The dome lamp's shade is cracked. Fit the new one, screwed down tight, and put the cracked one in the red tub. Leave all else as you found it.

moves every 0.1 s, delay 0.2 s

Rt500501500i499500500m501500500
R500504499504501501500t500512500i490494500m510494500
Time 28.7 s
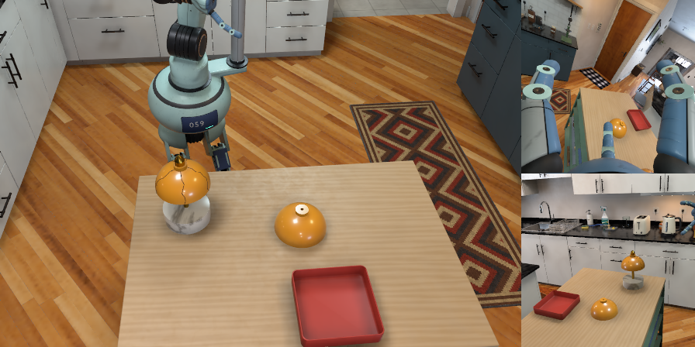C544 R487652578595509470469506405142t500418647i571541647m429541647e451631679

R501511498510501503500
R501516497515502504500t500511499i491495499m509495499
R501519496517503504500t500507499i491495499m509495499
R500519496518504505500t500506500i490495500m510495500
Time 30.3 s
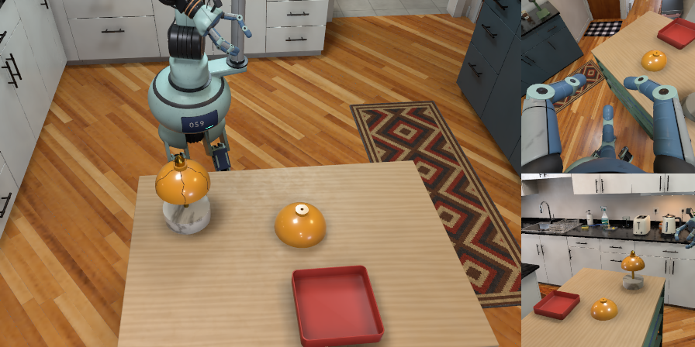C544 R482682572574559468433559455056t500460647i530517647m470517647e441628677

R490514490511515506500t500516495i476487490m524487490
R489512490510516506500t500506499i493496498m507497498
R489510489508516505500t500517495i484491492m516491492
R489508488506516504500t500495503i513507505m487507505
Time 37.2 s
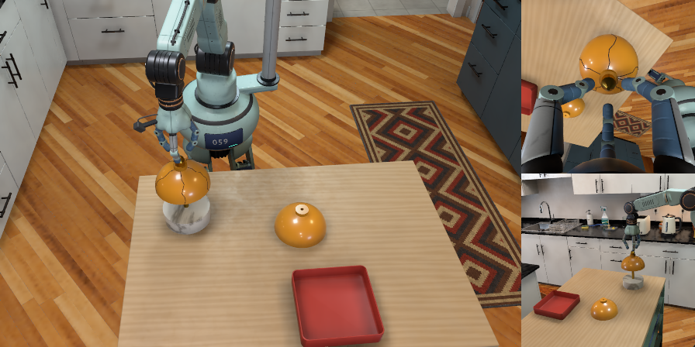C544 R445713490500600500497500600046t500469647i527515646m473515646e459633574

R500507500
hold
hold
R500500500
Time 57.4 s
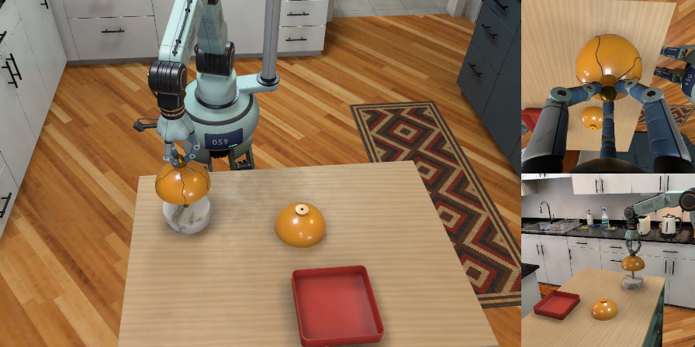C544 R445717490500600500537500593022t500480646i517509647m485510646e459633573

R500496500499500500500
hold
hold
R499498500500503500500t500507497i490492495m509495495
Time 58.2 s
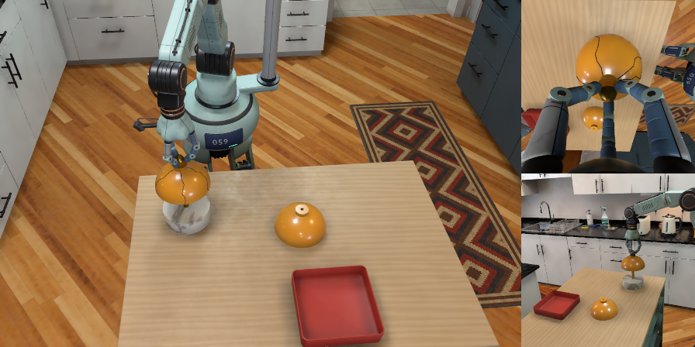C544 R445717490499600500549500587024t500479646i518510647m484511646e459633573

R500500500500551499500
R500501500500555499500t500499500
R500500500500555499500i501501500m498501500
R500500500500555499500m498501500
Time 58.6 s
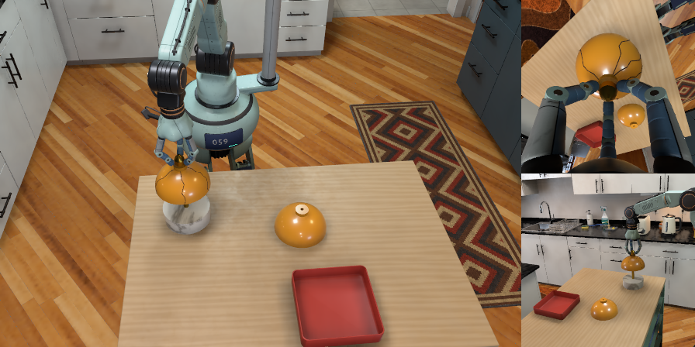C544 R445717490500600500594500533031t500476646i521512647m481512647e459633573

R500500500500556499500t500499500m498501500
R500500500500556499500
R500500500500555499500m499500500
R500500500500555499500
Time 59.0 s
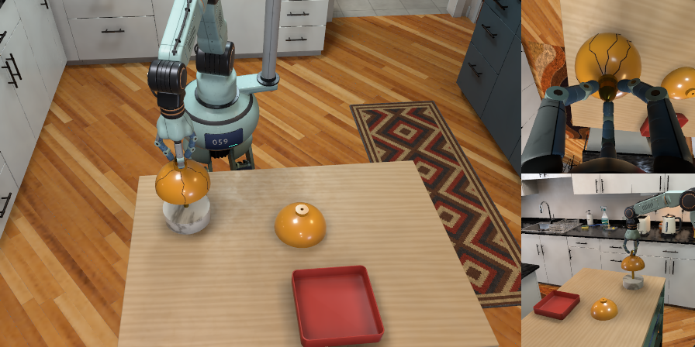C544 R445717490500600500588500453033t500475646i522512647m479513647e459633573

R500500500501555499500
R500500500500555499500
R500501500500556499500
R500500501500555499500
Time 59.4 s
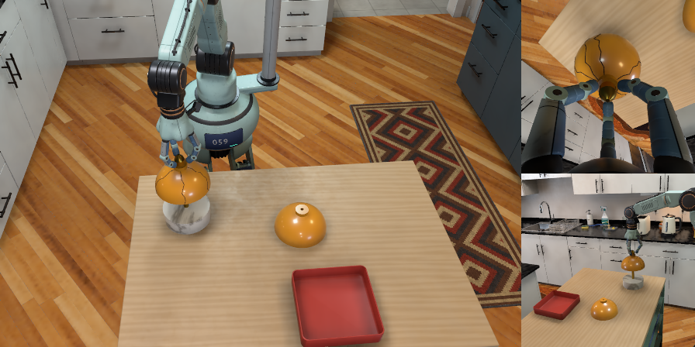C544 R445717490500600500524500403034t500475646i522512647m479512647e459633573

R500500500500556499500
R500500500500556499500
R500500500500555499500
R500500500500555499500
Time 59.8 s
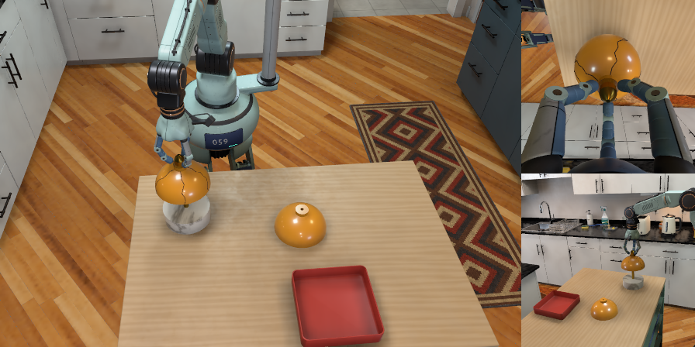C544 R445717490500600500444500417034t500475646i522512647m479512647e459633573

R500500500500555499500
R500500500500556499500
R500500500500555499500
R500500500500555500500
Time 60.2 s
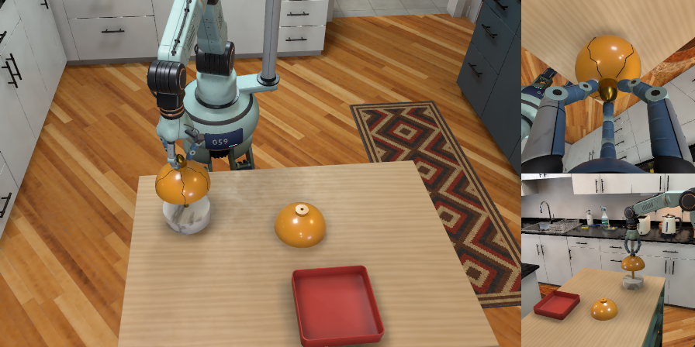C544 R445717490501600500401501486034t500475646i522512647m479512647e459633573

R500500500500555500500
R500500500500555499500
R500500500500555499500
R500500500500555499500
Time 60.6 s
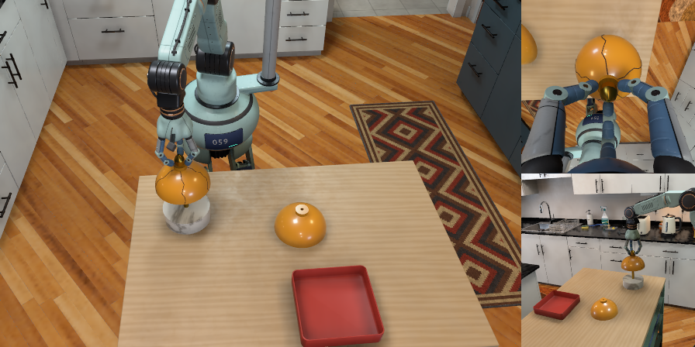C544 R445717490500600500423500564034t500475646i522512647m479512647e459633573

R500500500500553500500
R500499500500540500500
R500500500500525500500
R500500500500512500500
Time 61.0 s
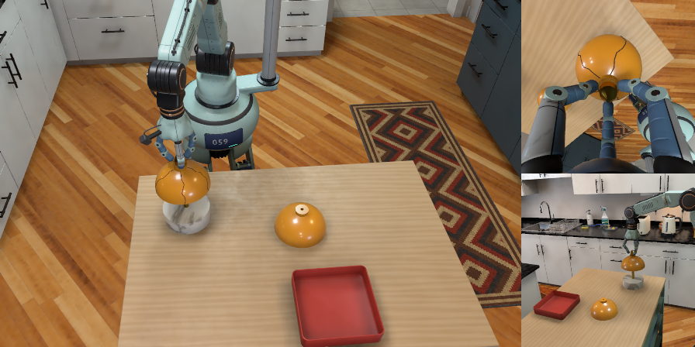C544 R445717490500600500486500599034t500475646i522512647m479512647e459633573

R500500500500504500500
hold
hold
R500500500500497500500t500504500i495497500m504497500
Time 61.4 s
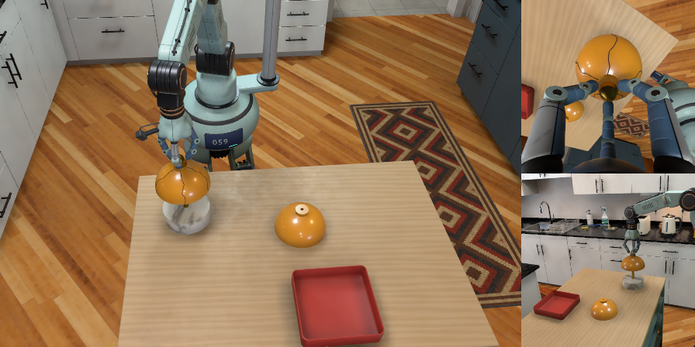C544 R445717490500600500497500600034t500475646i522512647m479512647e459633573

R500500500500492500500
R500500500500482500500i495497500m504497500
R499500500500470500500t500504501i495497500m505498500
R500500500500458501500t500504500i499500499m505498500
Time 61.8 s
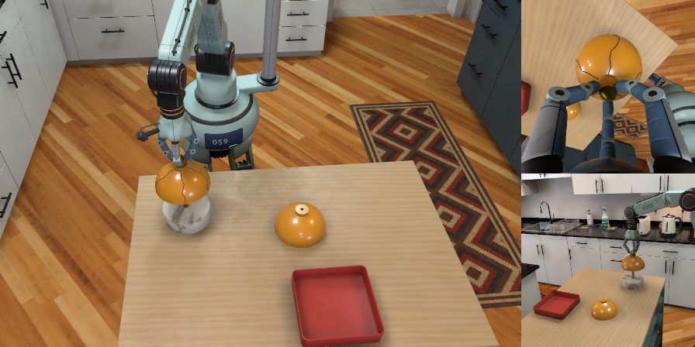C544 R445717490500600500484500599026t500478646i518511647m482510647e459633573

R500500500500449501500t500502499i496497498m504499498
R500500500500446501500t500505497i491493495m509496495
R500500500500445500500t500509495i485490492m513493492
R500499500500444500500t500510495i485490492m514493493
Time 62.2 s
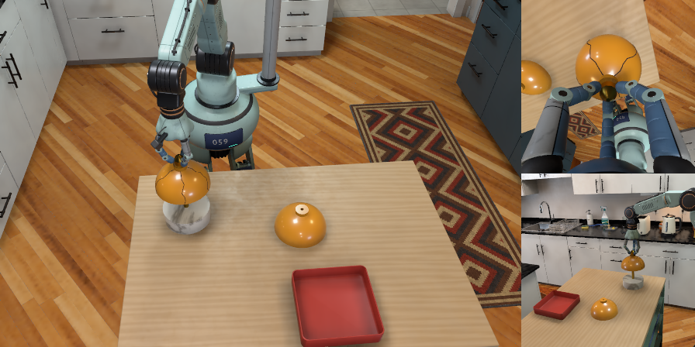C544 R445717491500600500423500564024t500479647i517511647m483509647e459633573

R500499499500445501500i486490492
R500499500500445501500
R500499500500445501500
R500499500500444500500
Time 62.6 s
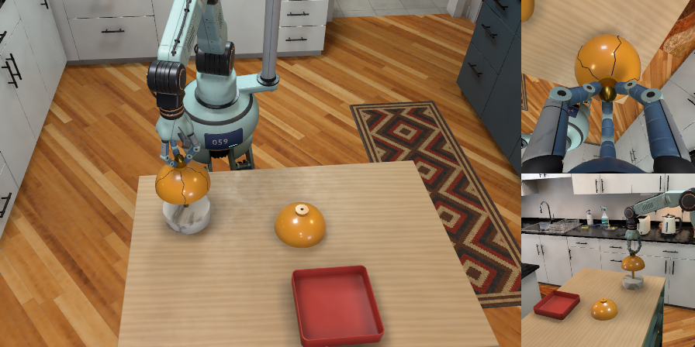C544 R444717490500600500401500486022t500480646i516511647m483508646e459633573

R501499500500445500500
R501499500500445501500
R501499500500445501500
R500499500500445501500i488489493m514495493
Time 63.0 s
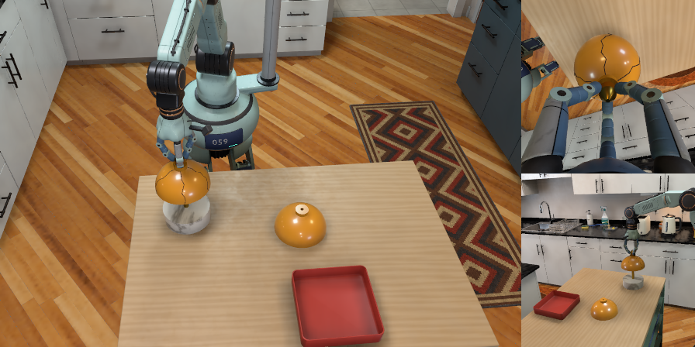C544 R444717490500600500444500417022t500480646i516510647m483508646e459633573

R500499500500445501500
R500499501500444501500
R500499501501444501500
R500499501501444501500
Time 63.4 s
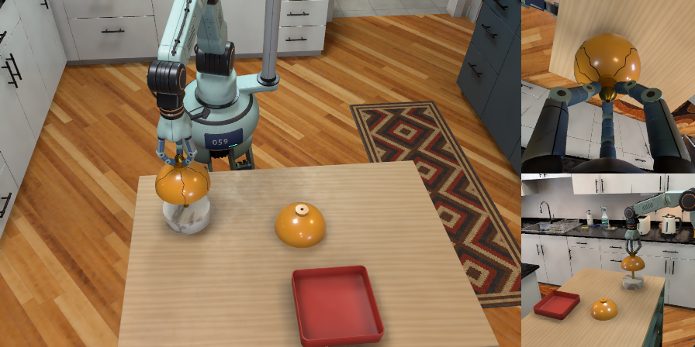C544 R444717490500600500524500403022t500480646i516510647m484509646e459633573

R500499501500444501500
R500499501500445501500
R500499501500445501500
R500499501500444501500
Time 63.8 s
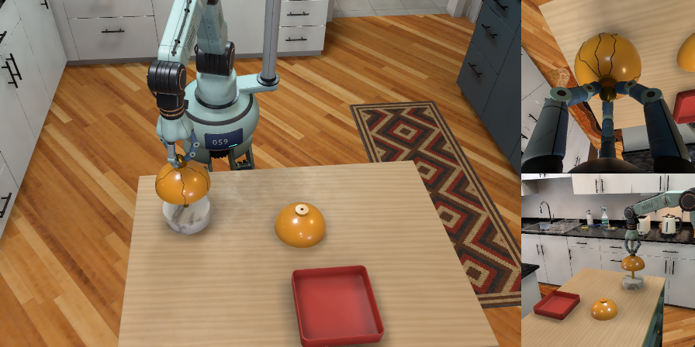C544 R445717490500600500588500453022t500480646i516510647m484509646e459633573

R500499501500444501500
R500499500500445501500
R499499500499445501500
R499499500499445501500
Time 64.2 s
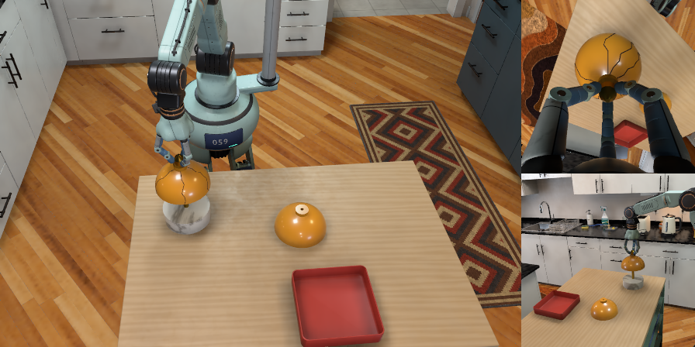C544 R445717490500600501594500534022t500480646i516510647m484509646e459633573

R499498500500448501500
R499497500500460501500
R499496500499474500500
R499496500499488500500
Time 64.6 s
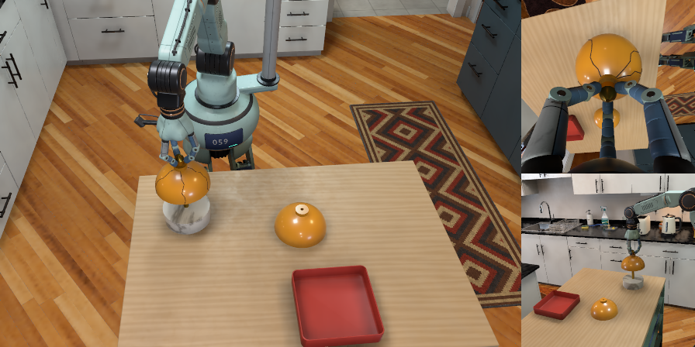C544 R445717490500600500547500589022t500480646i516510647m484509646e459633573

hold
hold
R500498500500503500500t500507497i491491495m510496495
R500499500500508500500t500502499i497497498m504498498
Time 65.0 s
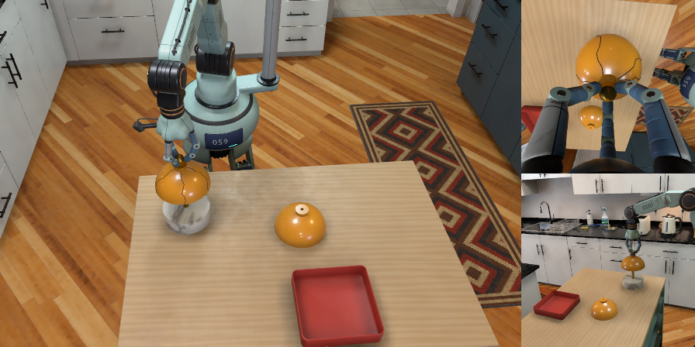C544 R445717491500600500537500593022t500480646i516510647m484509646e459633574

R499499500499518500500t500499500i501501500m499501500
R499499500499529500500t500497500i502502500m497501500
R499499500500542499500t500497500i502502500m497501500
R500500499500551499500i502502500
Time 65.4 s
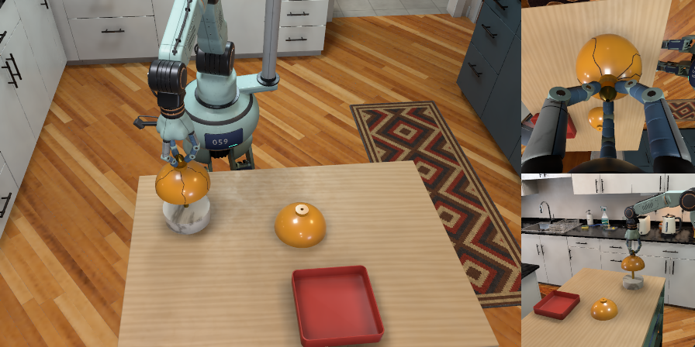C544 R444717491499600500560501580026t500478646i518510647m482511647e459633574

R500501499500554499500t500500499m499500500
R500501500500555499500t500501500i502502500m498500500
R500500501500556499500t500500501i502501500m498501500
R500500500500556499500t500499501
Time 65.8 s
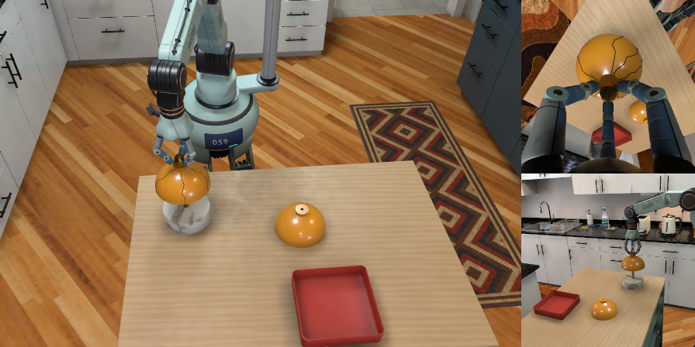C544 R444717490500600500597500524030t500477646i520512647m481511646e459633573

R500500500500555499500
R500500500500555499500t500499500
R500500500500555499500
R500500500500556499500
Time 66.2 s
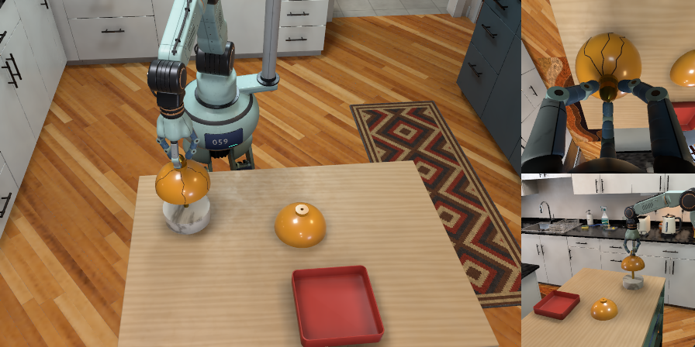C544 R444717490500600500577500436033t500476647i522513647m479512646e459633573

R500500500500555499500
R500500500500556499500
R500500500500555499500
R500500500500555499500
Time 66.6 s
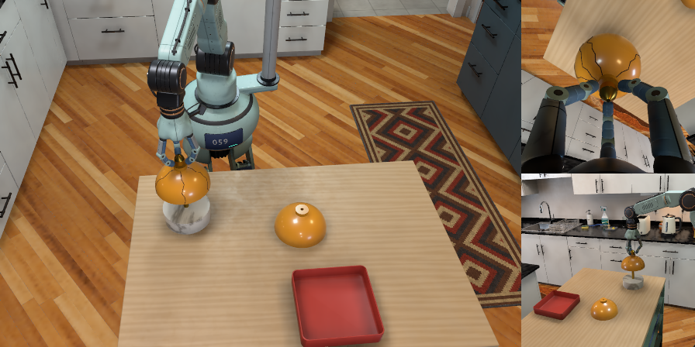C544 R444717490500600500503500400033t500476647i522513647m479512646e459633573

R500500500500555499500
R500500500500555499500
R500500500500556499500
R500500500500556499500
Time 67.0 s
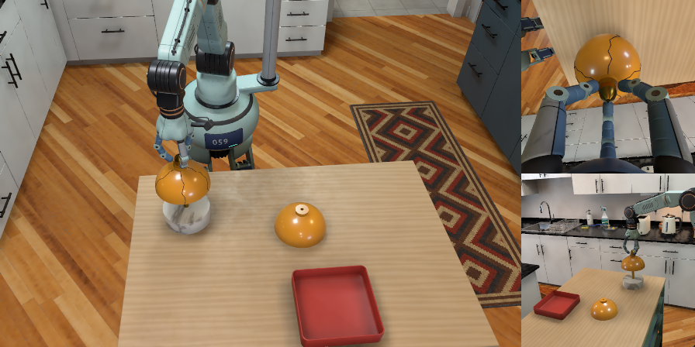C544 R444717490500600500429500430033t500476647i522513647m479512646e459633573

R500500500500555499500
R500500500500555499500
R500500500500555500500
R500500500500555500500
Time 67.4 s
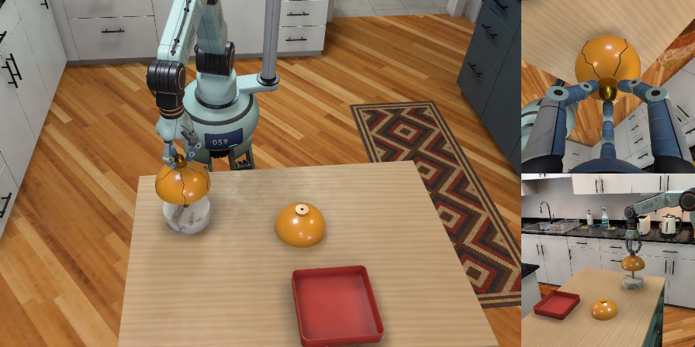C544 R444717490501600500400501506033t500476647i522513647m479512646e459633573

R501500500500555499500
R500500501500556499500
R500500500500555500500
R500500500500553500500
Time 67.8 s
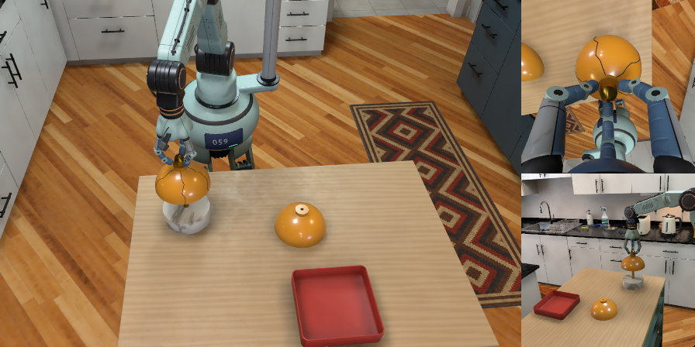C544 R445717490501600500438500578033t500476647i522513647m479512646e459633573

R500500500500540499500
R500500500500526500500
R500500500500512500500
hold
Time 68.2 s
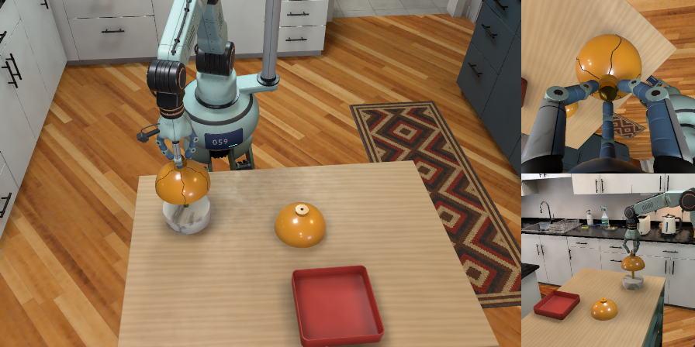C544 R444717490500600500494500600033t500476647i522513647m479512646e459633573

hold
R500500500500497500500t500505500i495497500m504498500
R500500500500493500500
R500500500500482500500t500505500i495497500m504498500
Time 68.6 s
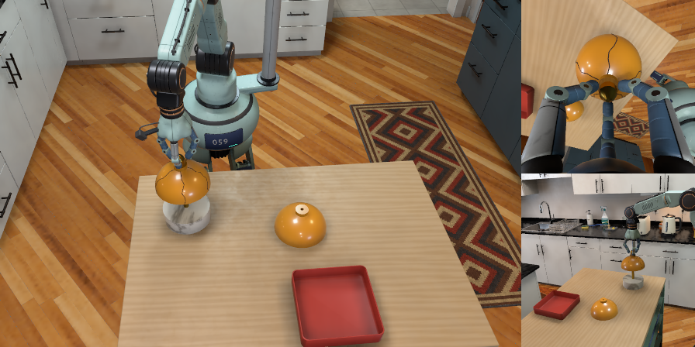C544 R445717490500600500495500600032t500476647i521513647m479512646e459633573

R500500500500470501500t500501500i495497499m504498500
R500500500500458501500t500502499i497498498m502499499
R500499500500449501500t500506497i493495496m507496496
R500499500500446500500t500511495i488491493m512494493
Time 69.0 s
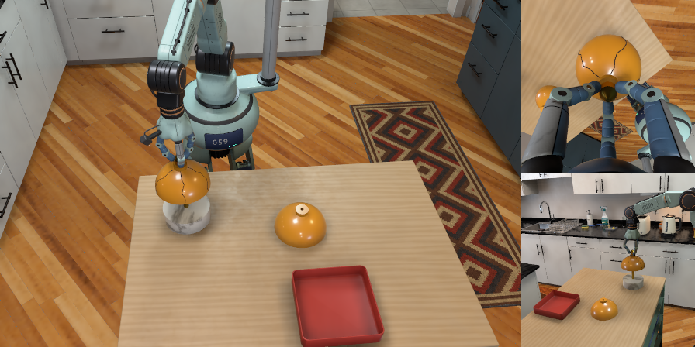C544 R444717491500600500454500589025t500479647i517511647m482510647e459633573

R500499500500445500500t500512495i487490493m513493493
R500499500500444501500
R500499500500444501500i488490493
R500498500500445500500
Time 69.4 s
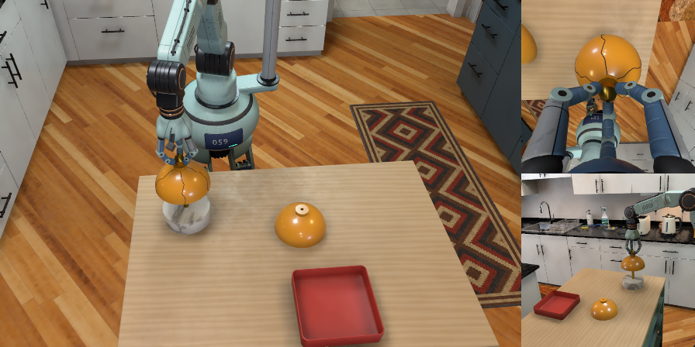C544 R444717490500600500404500527022t500481646i515511646m483509646e459633573

R500498500500445500500
R500498500500445501500
R500498500500444501500
R500499500500445501500
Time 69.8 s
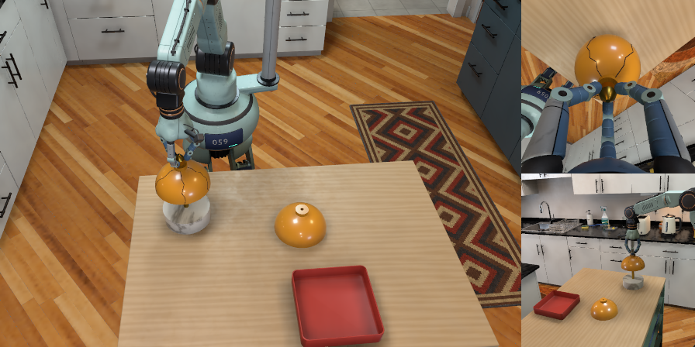C544 R444717490500600500415500447022t500481646i515511646m483509646e459633573

R500499500500445501500i489489493
R500498500500444501500
R500498500500445501500
R500499501500445501500
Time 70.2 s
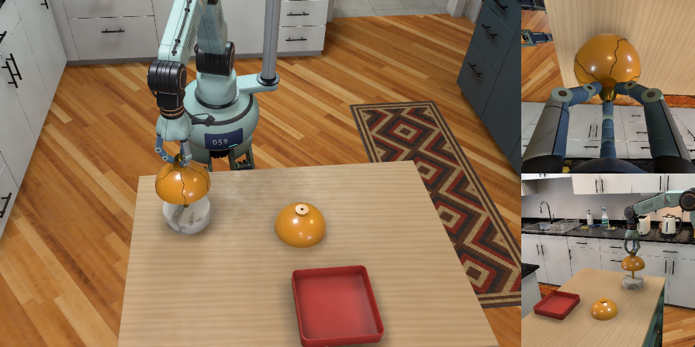C544 R444717490500600500483500401022t500481646i516510646m483509646e459633573

R500499501500445501500
R500498500501445501500
R500498500501445501500
R500499501500444501500
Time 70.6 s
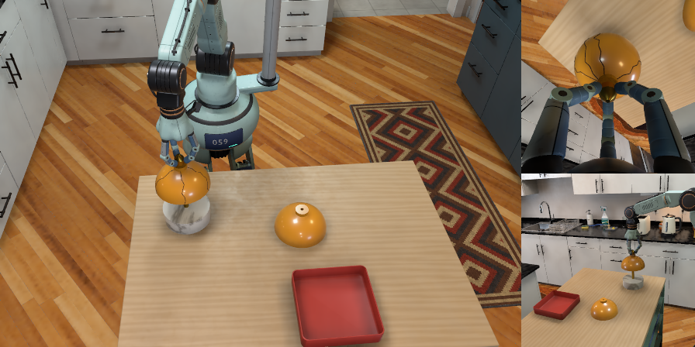C544 R445717490500600500561500421022t500481646i516510646m484509646e459633573

R500499501500444501500
R500498500500445501500
R499498500500445501500
R499498500500444501500
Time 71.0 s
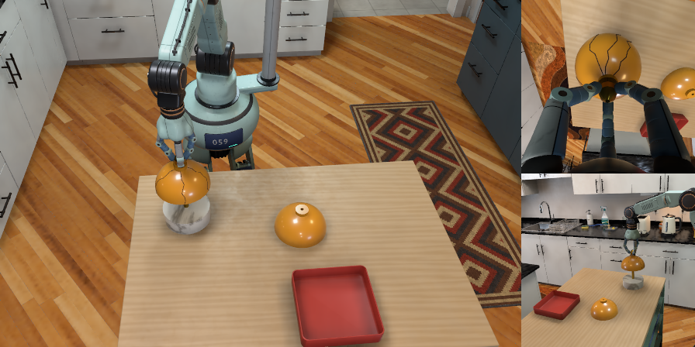C544 R445717490500600500600500492022t500481646i516510646m484509646e459633573

R500499500500444501500
R500499500500445500500
R499498500500447500500
R499497500499459501500i489488493
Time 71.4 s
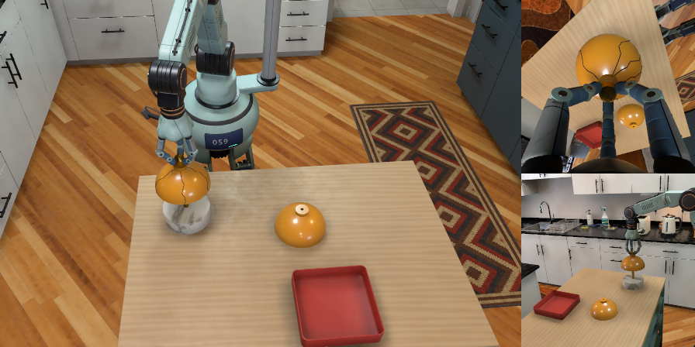C544 R445717490500600500573500569022t500481646i516510646m484509646e459633573

R500496500499475501500
R500496500500488500500
hold
hold
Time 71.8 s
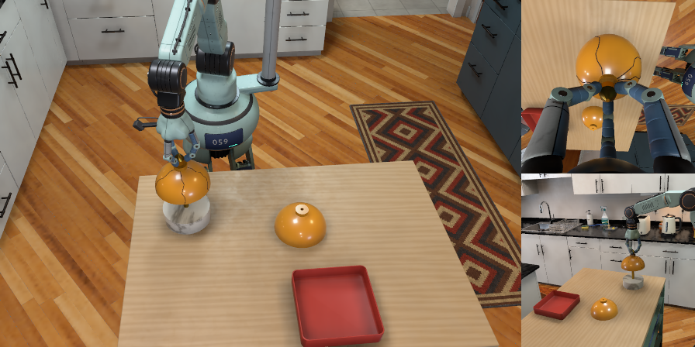C544 R445717491500600500538500593022t500480647i516510646m484510646e459633574

R500498500499503500500t500509496i491491495m508494496
R499499500499508500500t500503499i497497499m503498499
R499499500500518500500t500499500i501501500m499500500
R500499500500530499500t500497500i503502500m497501500
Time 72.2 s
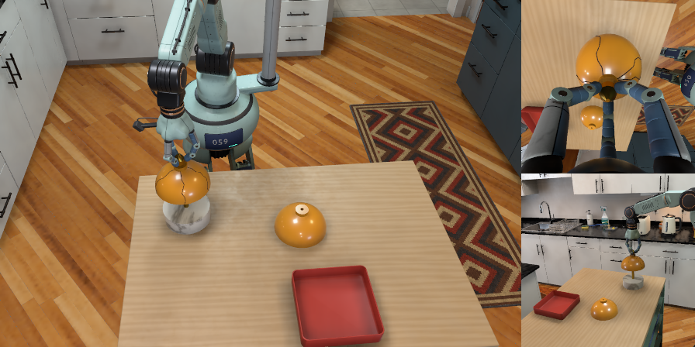C544 R445717491500600500541500591023t500480647i517510647m484510646e459633574

R500500500500542499500t500496500i503502500m496501500
R500500500500551499500
R500500500500554499500m498501500
R500500500500555499500i502501500
